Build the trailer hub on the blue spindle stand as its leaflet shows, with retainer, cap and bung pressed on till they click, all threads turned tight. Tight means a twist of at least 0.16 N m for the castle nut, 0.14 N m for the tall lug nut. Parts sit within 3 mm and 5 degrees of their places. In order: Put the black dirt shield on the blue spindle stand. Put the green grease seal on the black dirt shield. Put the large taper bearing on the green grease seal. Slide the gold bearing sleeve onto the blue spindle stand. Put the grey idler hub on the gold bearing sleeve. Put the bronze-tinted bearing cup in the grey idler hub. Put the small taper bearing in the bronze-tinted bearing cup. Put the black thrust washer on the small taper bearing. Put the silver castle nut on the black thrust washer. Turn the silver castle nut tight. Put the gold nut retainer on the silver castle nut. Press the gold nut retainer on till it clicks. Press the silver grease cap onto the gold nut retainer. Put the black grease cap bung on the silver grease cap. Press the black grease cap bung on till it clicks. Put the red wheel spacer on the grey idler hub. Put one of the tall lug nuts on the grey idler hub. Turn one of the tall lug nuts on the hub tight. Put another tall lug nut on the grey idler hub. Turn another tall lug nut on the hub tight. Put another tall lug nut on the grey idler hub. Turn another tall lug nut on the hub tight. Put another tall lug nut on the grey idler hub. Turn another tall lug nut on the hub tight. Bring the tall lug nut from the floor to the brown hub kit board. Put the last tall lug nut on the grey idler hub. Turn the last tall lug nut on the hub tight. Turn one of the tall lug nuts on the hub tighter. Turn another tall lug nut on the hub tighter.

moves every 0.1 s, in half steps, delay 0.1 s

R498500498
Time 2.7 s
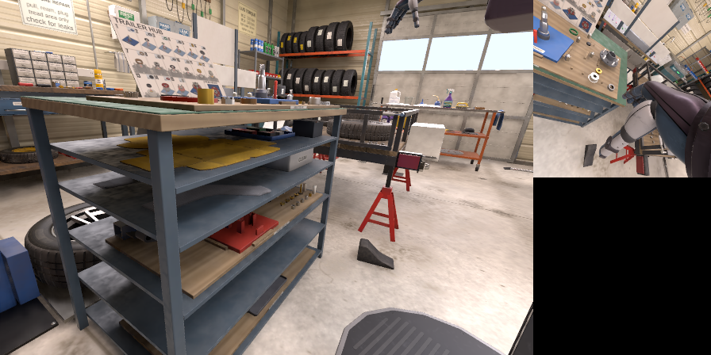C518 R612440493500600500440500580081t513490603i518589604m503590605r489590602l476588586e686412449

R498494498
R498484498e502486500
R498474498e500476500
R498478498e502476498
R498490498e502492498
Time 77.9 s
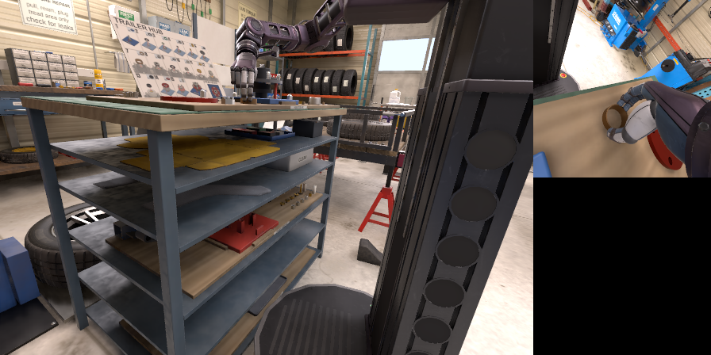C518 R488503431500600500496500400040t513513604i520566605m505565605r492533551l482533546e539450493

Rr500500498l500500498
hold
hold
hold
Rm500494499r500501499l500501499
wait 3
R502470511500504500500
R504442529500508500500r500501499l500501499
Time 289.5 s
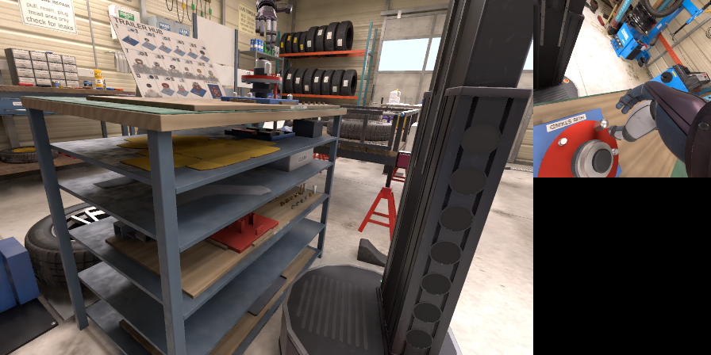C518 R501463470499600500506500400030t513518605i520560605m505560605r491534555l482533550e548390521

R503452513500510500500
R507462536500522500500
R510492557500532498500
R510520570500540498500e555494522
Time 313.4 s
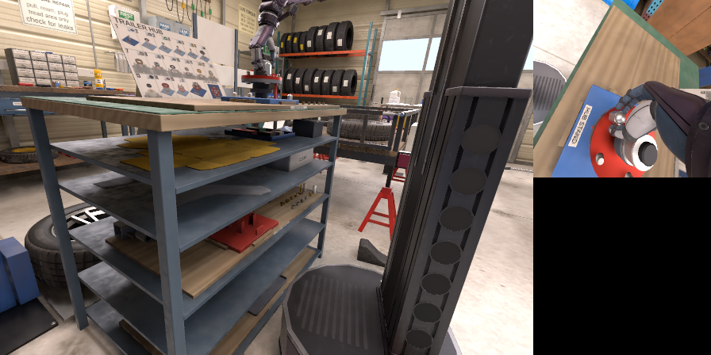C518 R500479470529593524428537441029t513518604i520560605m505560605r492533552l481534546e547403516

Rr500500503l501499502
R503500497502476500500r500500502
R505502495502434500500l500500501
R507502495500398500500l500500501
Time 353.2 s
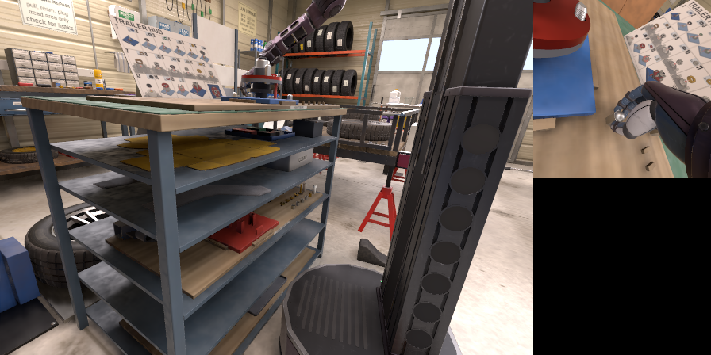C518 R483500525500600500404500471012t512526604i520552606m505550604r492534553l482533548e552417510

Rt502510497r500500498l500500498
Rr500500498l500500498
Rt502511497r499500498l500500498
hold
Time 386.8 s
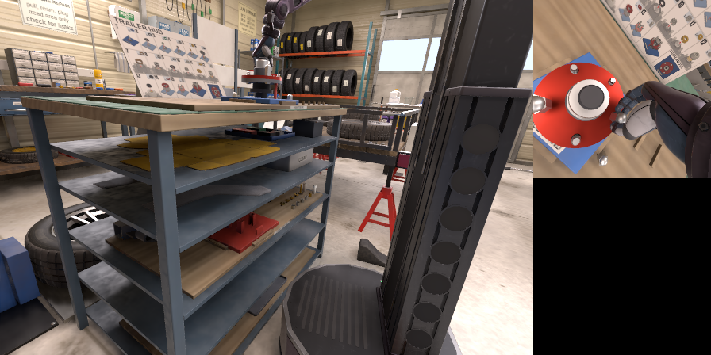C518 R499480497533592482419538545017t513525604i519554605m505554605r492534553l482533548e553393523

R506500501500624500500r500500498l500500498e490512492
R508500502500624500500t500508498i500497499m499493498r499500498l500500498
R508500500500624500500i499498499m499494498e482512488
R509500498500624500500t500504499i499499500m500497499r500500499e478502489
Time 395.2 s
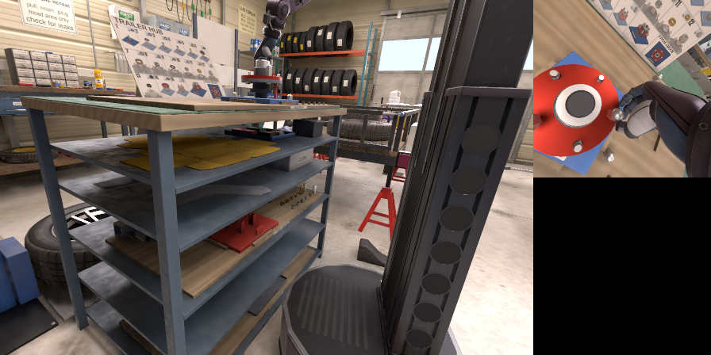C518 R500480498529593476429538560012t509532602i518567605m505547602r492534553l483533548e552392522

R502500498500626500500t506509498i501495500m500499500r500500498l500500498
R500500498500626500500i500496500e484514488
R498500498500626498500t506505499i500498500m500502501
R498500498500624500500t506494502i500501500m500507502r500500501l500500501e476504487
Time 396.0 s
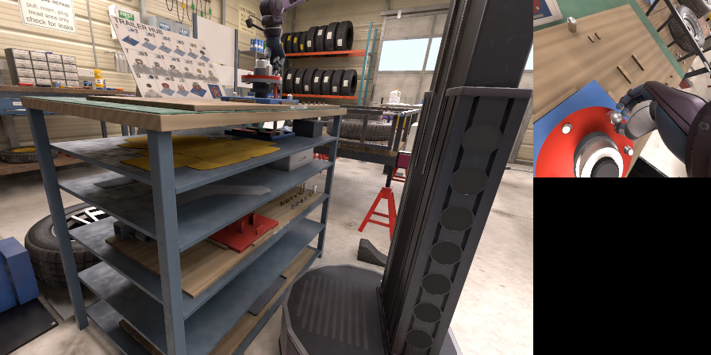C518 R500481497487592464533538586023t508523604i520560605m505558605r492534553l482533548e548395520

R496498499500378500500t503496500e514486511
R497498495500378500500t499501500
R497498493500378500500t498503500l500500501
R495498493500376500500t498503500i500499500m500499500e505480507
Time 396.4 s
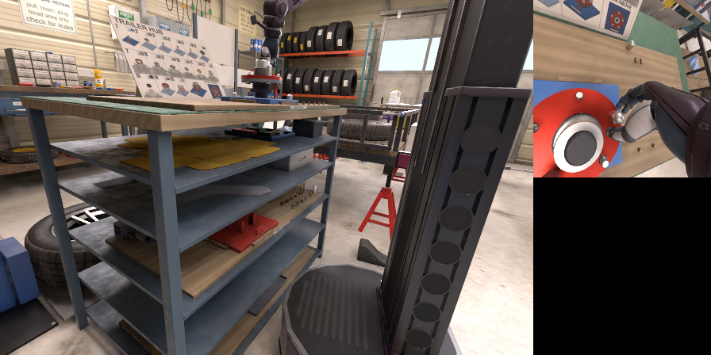C518 R499480498515592465463538585034t514514605i520561605m505561605r492534555l482532549e550392522

R495500493500376500500t499507500i500495500m500495500
R498500491500378502500
R500500492500378502500t500506500i500499500m500495500
R502498492500378500500t501503499i500498499m500499499
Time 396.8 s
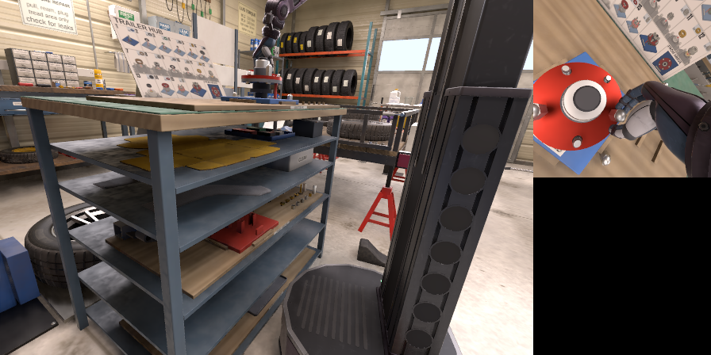C518 R499481497536592486413538532024t512521605i520558606m505557605r492534555l482532550e550389522

R501498494500430500500t501508498i499495499m500498499r500500499l500501499
R501498496500512500500t501513496i499491498m500495498r500500497l501500498
R504498501500582500500t501514495i499491497m500494497l501500498
R505498503502610500500t502514495i499490497m500492497l501500498
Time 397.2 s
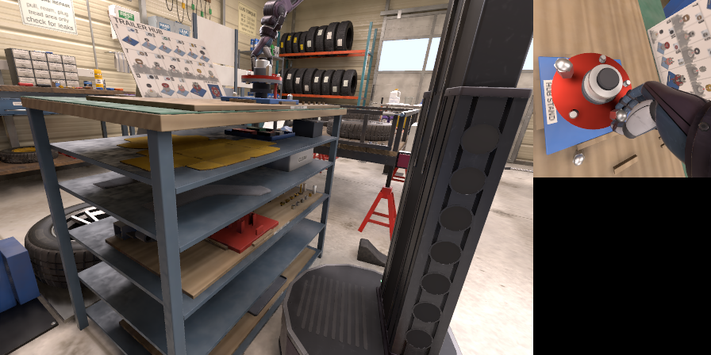C518 R499481497538593503408538491017t513527604i520557605m505555605r492534554l482533549e549387522

R503498503502616500500r500500498l500500498
R503498503502616500500t503512496
R503498503500616500500t501506498i499496499m500498499e501518496
R503498503500614500500t500501500i500501500m500502500r500500501l500500501
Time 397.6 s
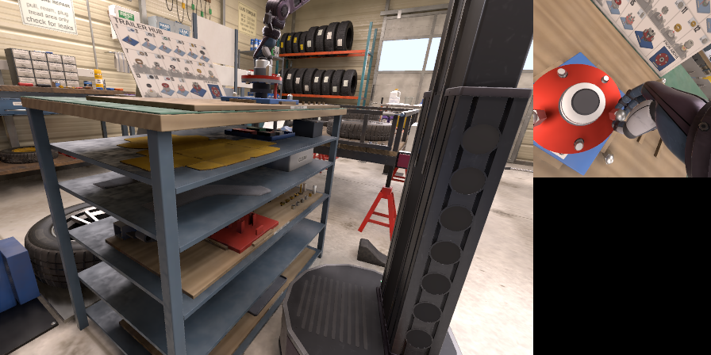C518 R499481497531593478425538554014t512528603i520556605m505553604r492534551l482533547e552392522

R502498500500590498500t500498499i500503500m500505500
R500498500500550498500t501497500i500505500m500507501
hold
Ri500501500m500502500
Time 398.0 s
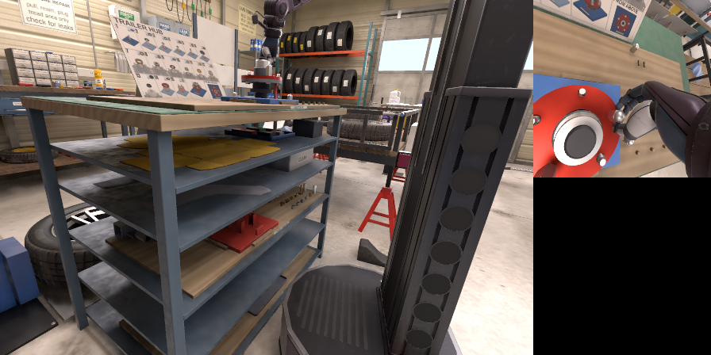C518 R499480497514592464467538586021t510524603i520559605m505557604r492534552l482533547e551395521

Ri500499500
R500492498
R500464498502498500500
R504438499502494502500t502502499i500499500m500499500
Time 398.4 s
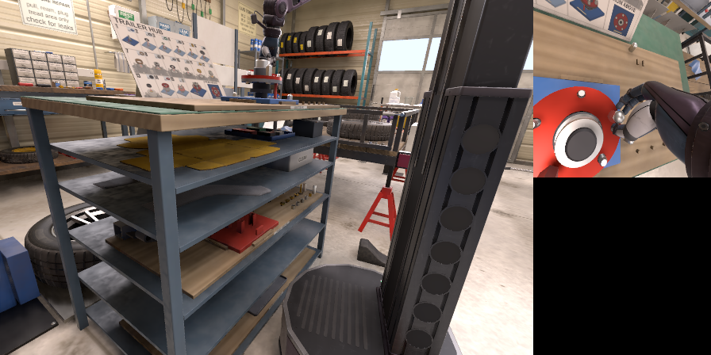C518 R499480498514592464468538587024t511523604i520560605m505559604r492534552l482533548e551394521

R515434499505482503500
R526452502511472504500t500497501i500500501m500501501r500500502l500500501
R532472503513464505500t500495501i500501500e531476517
R532486503513460507500t500495501i500501500m501502501l500500501
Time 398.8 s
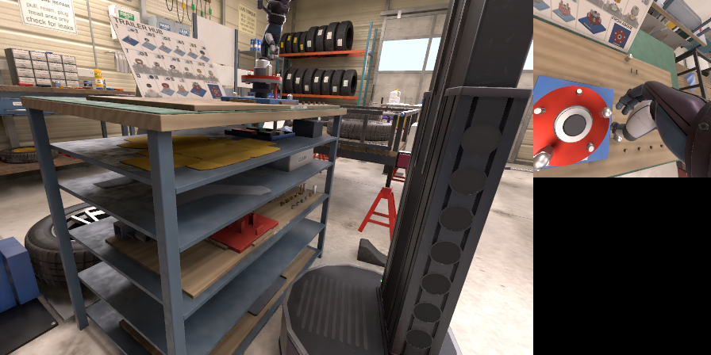C518 R502469498515594471456533584024t512523604i520559605m505559604r492534553l482533548e555389525

R532494503512460509500r499500502l500500502
R533500501512460509500t500498500
R534502503512462511500m500501500
R534504503512462511500
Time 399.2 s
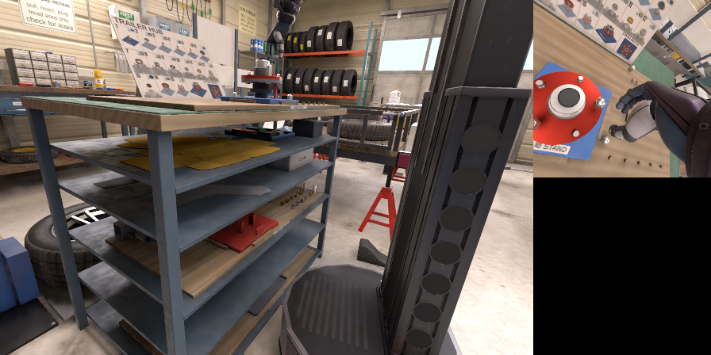C518 R508468500516597483434523572028t512519604i520560605m506560605r491534555l482533550e562387527

R534504505510462512500
R534506505510460512500
R534510505508460512500
R534512503507460514500
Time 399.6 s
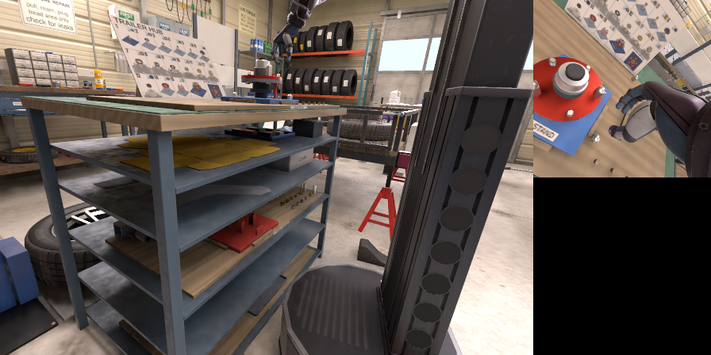C518 R515470501511599494415512551029t512518604i520560605m505561605r491534556l482533550e574387530

R532518503505462513500
R532528503505462513500
R530552504505466513500e523510499
R523572505504472511500
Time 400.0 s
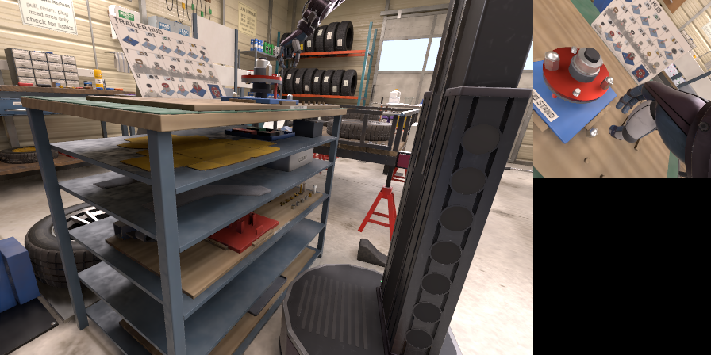C518 R520474502504600499405504531029t512518604i520560605m505561605r491534556l482533550e581387530

R514582501501484506500
R506576499
R500546498
R498518498
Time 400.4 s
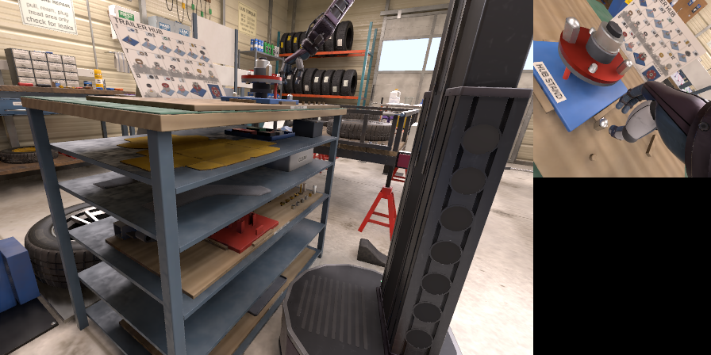C518 R523488503500600500402500521029t512518604i520560605m505561605r491534556l482533550e579393529

hold
hold
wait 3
R498498500
hold
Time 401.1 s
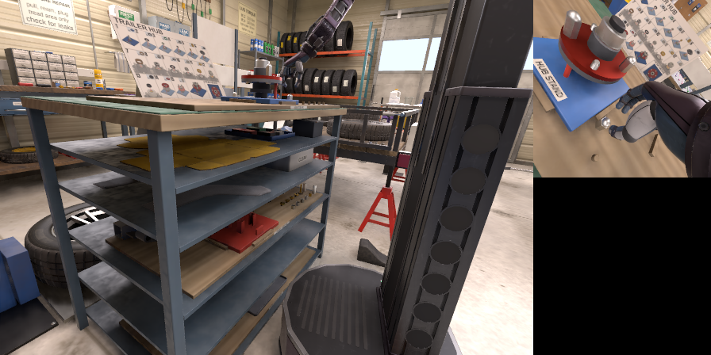C518 R523489503500600500402500522029t512518604i520560605m505561605r491534556l482533550e578395528

hold
hold
R498522498
R498544498
R499560496
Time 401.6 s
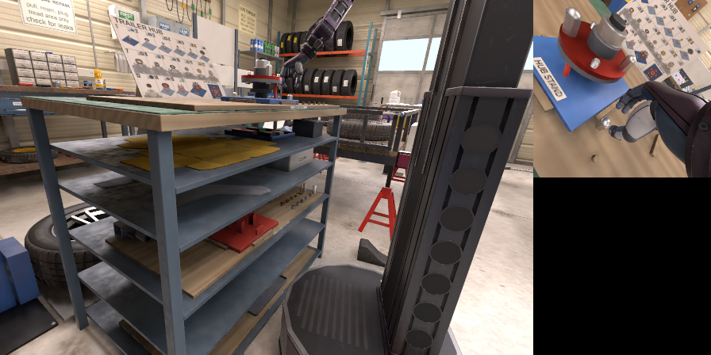C518 R522491503500600500402500522029t512518604i520560605m505561605r491534556l482533550e578395528

R500554498
R500534498
R500514498
hold
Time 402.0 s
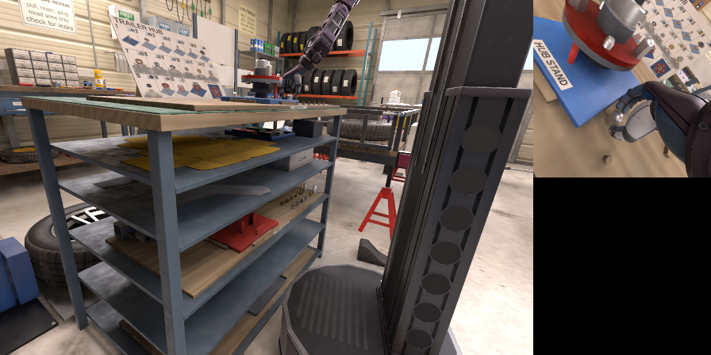C518 R522500503500600500402500522029t512518604i520560605m505561605r491534556l482533550e575402525

Rt500504500i500496500m500495500
hold
Ri500496500m500495500
Rt500503500i500496500m500495500
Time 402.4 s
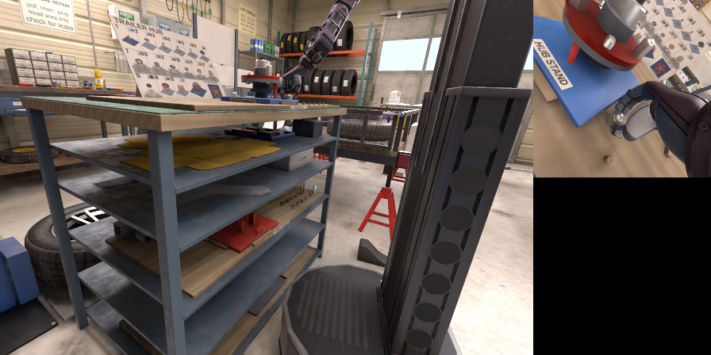C518 R522500503500600500402500522022t512522604i520557605m505556605r491534556l482533550e575403525

Ri500496500m500495500
Rt500503500i500496500m500495500
Rt500503500i500496500m500495500
Rt500499500i499500500m500497500
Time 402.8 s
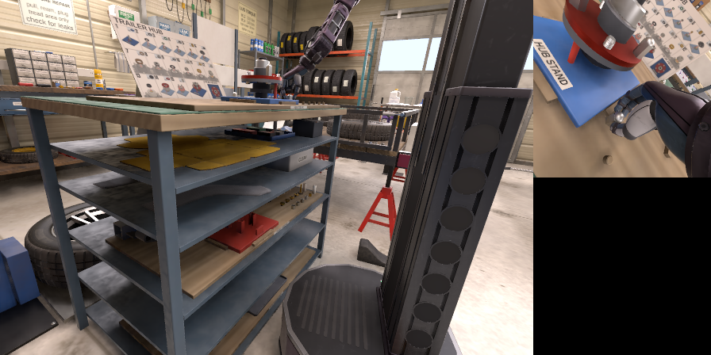C518 R522500503500600500402500522016t512523604i520552605m505551605r491534556l482533550e575402525

Rt501505499i499498499m500498499r500500499l500500499
Rt501511497i499496499m500497498r500500498l501500498
Rt502516495i499493498m499495497r500500497
Rl501500498
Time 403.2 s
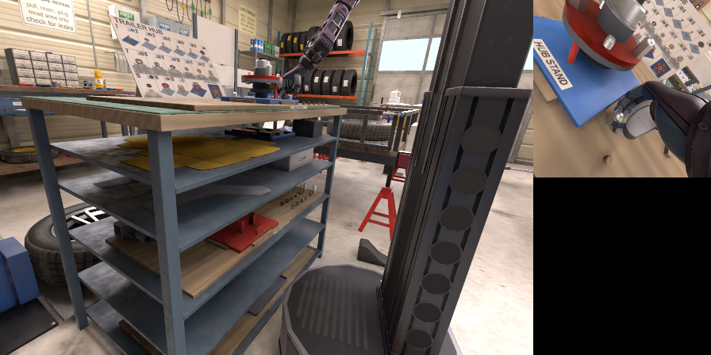C518 R522500503500600500402500522013t512525604i520552605m505549605r491534554l482533549e575402525

Rt502514496i499491497m500494497r500500498l501500498
Rr500500498
Rm500495498r500500498l500500498
Rt502514496i498491497r500500498l500500498
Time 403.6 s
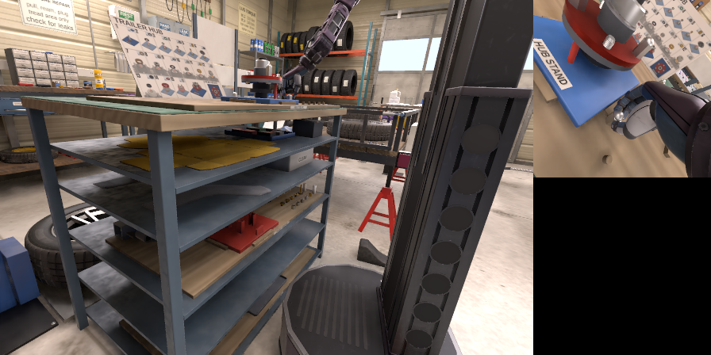C518 R522500503500600500402500522011t512526604i521552605m505548604r492534552l483533547e575402525

Rt502515495r500500498
Ri498490497m500494498r500501498l500501498
Rr500501498
hold
hold
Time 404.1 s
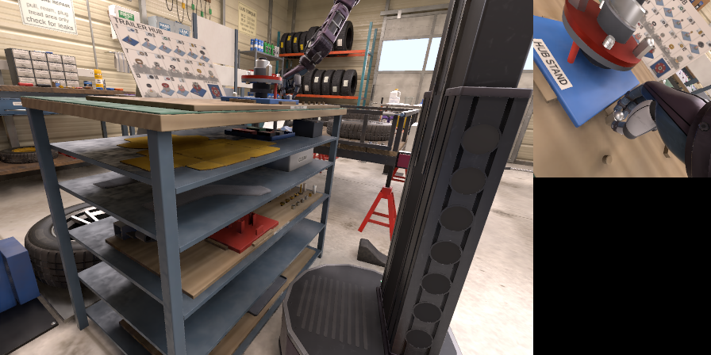C518 R522500503500600500402500522011t512526604i521552605m505548605r492534549l482534544e575402525

hold
Rr500501499l500501499
hold
hold
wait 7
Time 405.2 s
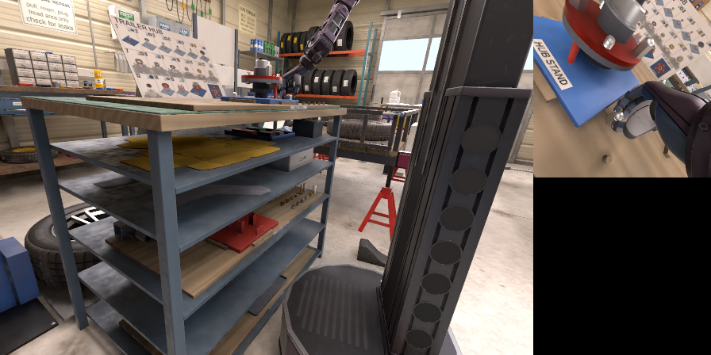C518 R522500503500600500402500522011t512526604i521552605m505548605r492535547l482535543e575402525

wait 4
Ri497489496m500495498r500501499
hold
hold
hold
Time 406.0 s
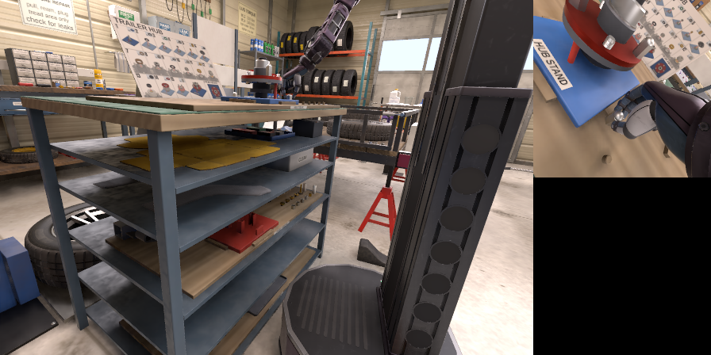C518 R522500503500600500402500522011t512526604i520552605m506548605r492536547l482535543e575402525

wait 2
R500468498e504476509
R500436498e517454518
R498402500e532434523
R499388496e544430522
